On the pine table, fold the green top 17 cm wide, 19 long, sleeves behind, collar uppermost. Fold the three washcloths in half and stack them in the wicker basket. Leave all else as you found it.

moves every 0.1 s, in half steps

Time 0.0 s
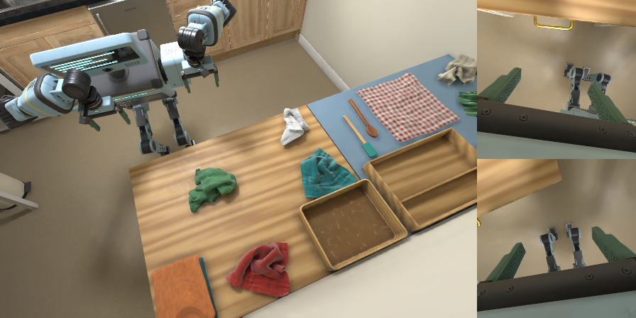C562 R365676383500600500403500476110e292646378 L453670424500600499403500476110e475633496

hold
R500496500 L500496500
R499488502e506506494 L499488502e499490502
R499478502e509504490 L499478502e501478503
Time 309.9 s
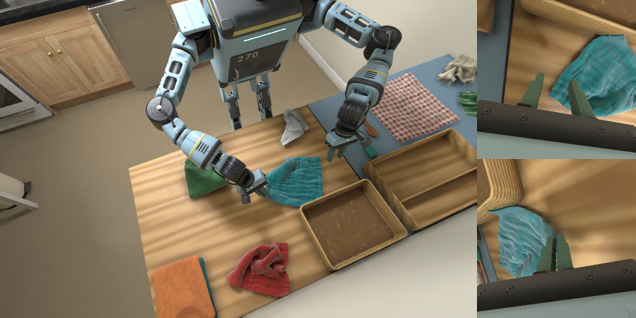C562 R517715321556581485419550468005e426649373 L582701350499595470407488466040e623637435

L453538439505512487500
L456536438503512486497
L457534438502512488500
L459534441502510488500
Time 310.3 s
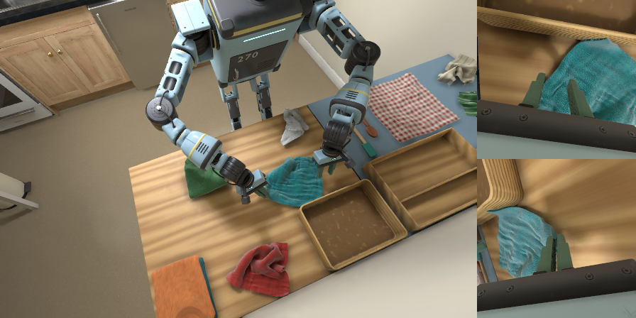C562 R517715321556581485419550468005e426649373 L573709337505596473404498474037e604642422

L463530447502510490500
L466526455502508490500
L473522459501506492500
L482526476501504496500
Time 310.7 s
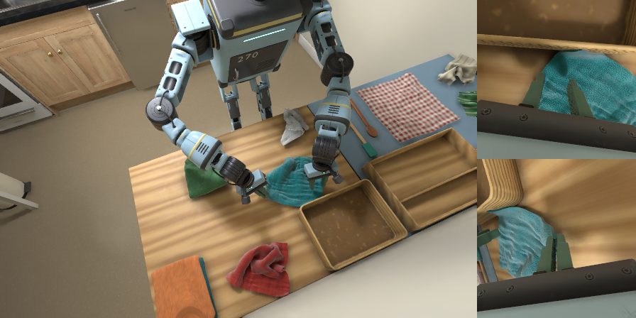C562 R517715321556581485419550468005e426649373 L566714328510596475402504479037e582647416

L492532488501502498500
L498534493
L496532494
R499500502 L496520500498500499500
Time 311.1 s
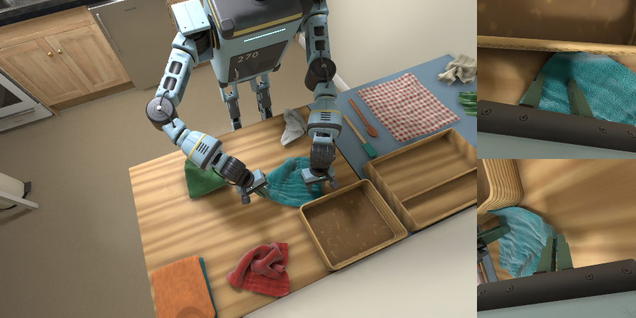C562 R517715321556581485419550468005e426649373 L566720326510596475402505479037e568651415

R497500503 L496508511
R499500504 L502504522500500500497
R500502506 L501504526e562488505
R497502507 L497504529e555486506
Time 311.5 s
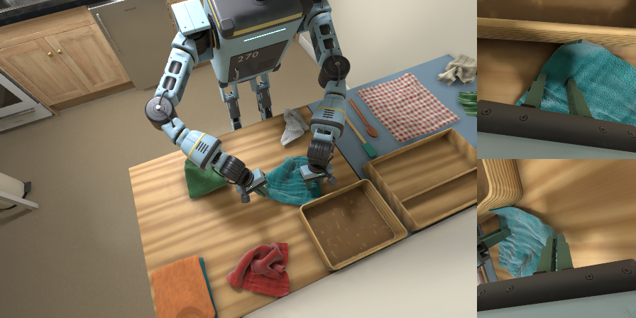C562 R517715322556581485419550468005e425649373 L565721330510596474402504480034e580650416

R493500508 L496504539
R494502510 L495504545
R496500509 L496502550
R495502509 L496502550503500499503
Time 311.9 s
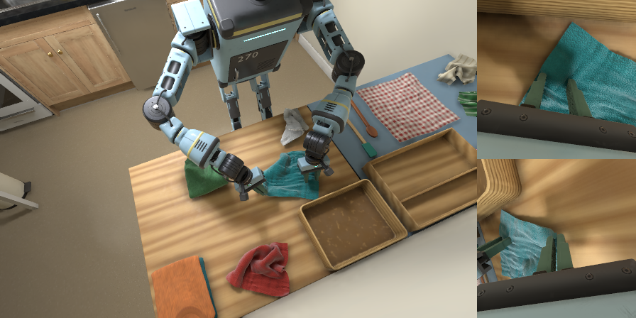C562 R515715324556581485419550468005e423649374 L564721340510596474402504480034e593648419

R492502510e491492501 L496502550
R495500509 L499492536499498502503
L509474514497492507500
L516460498498488512503e527476508
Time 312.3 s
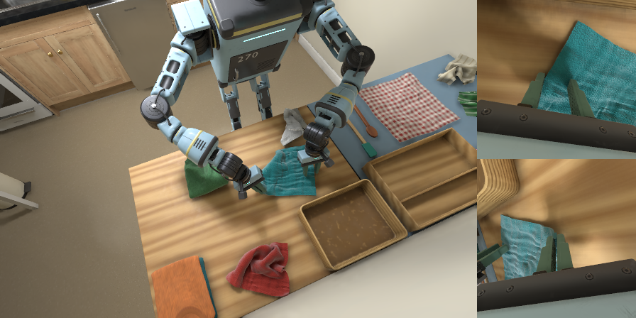C562 R514715325556581485419550468005e421648374 L564719345508596473403502477039e601645421

L516454491498488512500
L512464492496492509500
L505484498
hold
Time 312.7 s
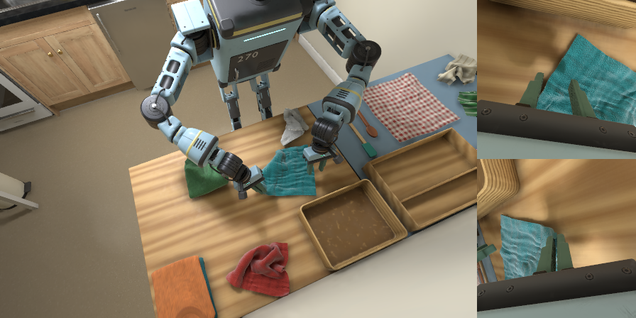C562 R514715325556581485419550468005e422648374 L566712344504596471404495472042e605642423

hold
hold
L500506478499514497500
L497512458497526497500
L494518450497532497500
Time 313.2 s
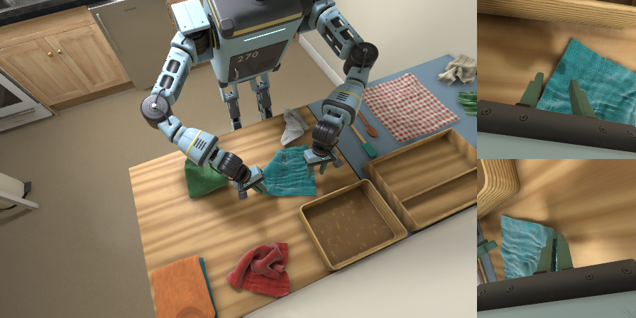C562 R515715325556581485419550468005e422648374 L566713340502595470402496481042e602643421

L494518450497534497500
L494516448495534496500
L495516453496530494500
L496520471497520497500
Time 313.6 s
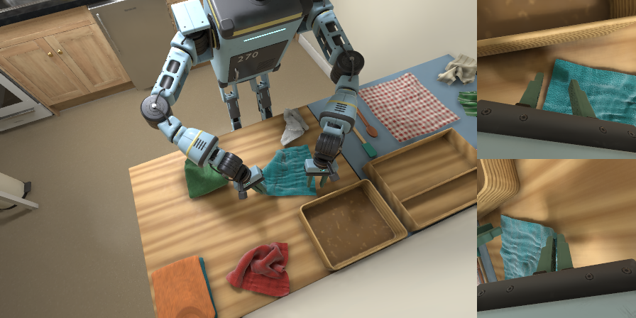C562 R515715325556581485419550468005e422648374 L565716329498595468400499505042e590648418

L497524490
L503524499
L499522502498500499490
L496516500
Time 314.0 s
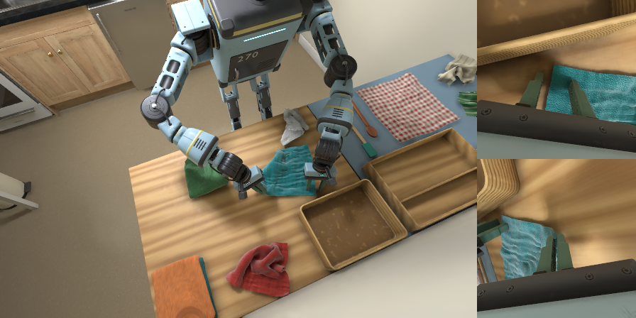C562 R515715325556581485419550468005e422648374 L565721328497595468400500508042e587651418

L494508500500500500482
L494508500
L496508500501498498490
L494506500
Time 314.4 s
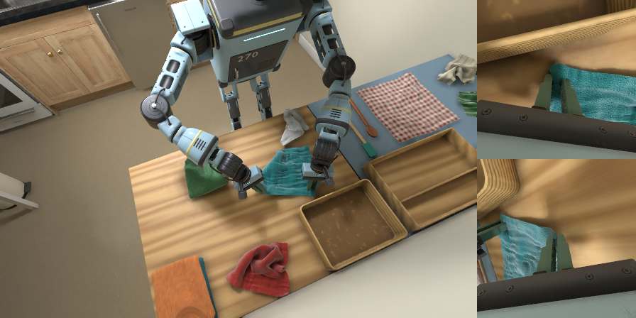C562 R514715325556581485419550468005e422648374 L562721327497594467400499508012e585651418

L496506500501500498494
L492508499501500498494
L494508500
L496508500502500501500
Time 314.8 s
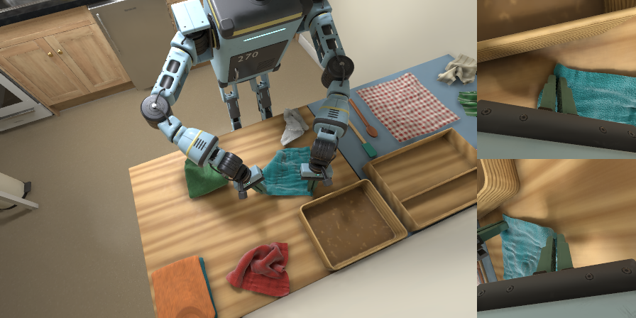C562 R515715325556581485419550468005e422648374 L561721327498594467400500508005e584651417

hold
hold
L497506501500500500500
hold
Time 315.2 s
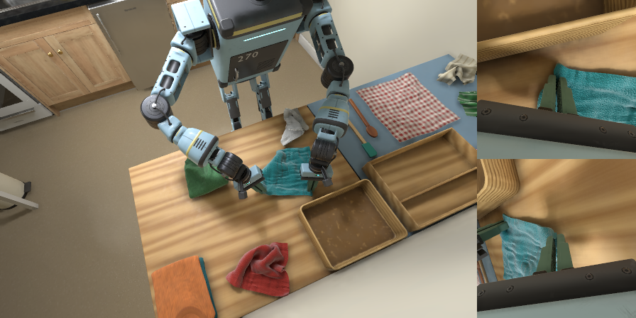C562 R514715325556581485419550468005e422648374 L561721327497594467400500508005e584652417

hold
hold
hold
R499496497 L497494503500498504500
R497492497498500499500 L497482503499494508500
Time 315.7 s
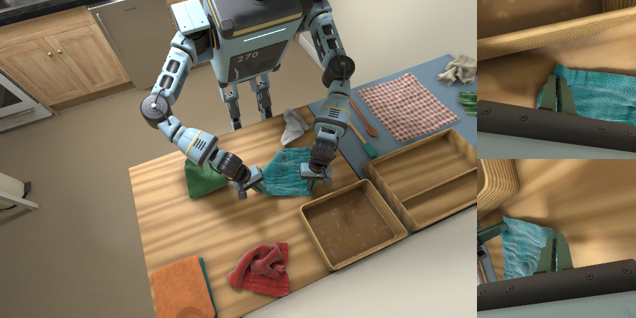C562 R514715325556581485419550468005e421648374 L561720328496594467400498507005e585651417

R495490496498502499500 L499472504499494508500e529480503
R494486498498502499500 L498466506497492507500
R490472503494502498500 L490456513493488506500
R487458506493504497500 L483448521490482505500
